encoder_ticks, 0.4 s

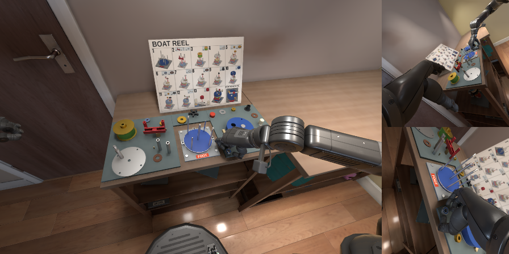R joints 58 80 -58 139 62 -56 19, 384 -233 8, 7 -8 -99, 75 67 0, 17, tips 17 24 106, 17 70 108, 6 43 74, -10 40 66, -21 39 60. L joints 88 100 -71 108 154 -62 -68, 388 345 186, 21 -45 -87, -37 78 -50, 96, tips 15 12 123, 21 -106 124, 4 -106 125, -13 -107 122, -28 -104 102. Torso joints 181. Base. Head -13 40. Camera 156 -19 459, 63 -17 -76, -22 -97 4
2713,2953,1390,3626,2756,1413,2260,17,17,24,106,17,70,108,6,43,74,-10,40,66,-21,39,60,3052,3184,1240,3282,3798,1342,1271,96,15,12,123,21,-106,124,4,-106,125,-13,-107,122,-28,-104,102,181,0,0,2048,1900,2503

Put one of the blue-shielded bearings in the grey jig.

2707,2952,1388,3625,2747,1418,2262,17,17,24,107,16,70,108,6,43,74,-10,40,66,-21,39,60,3052,3183,1240,3282,3797,1342,1272,96,15,12,123,21,-106,124,4,-106,125,-13,-107,122,-28,-104,102,181,0,0,2048,1898,2502
